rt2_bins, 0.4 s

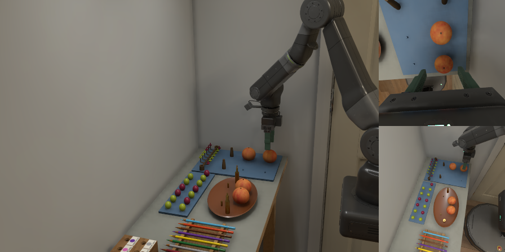R 450 -250 93, 0 0 -100, 1 -100 0, 72. Camera 183 1209 703, 36 -87 -34, -93 -37 -5

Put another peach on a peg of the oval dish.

0 128 125 123 128 129 127 87
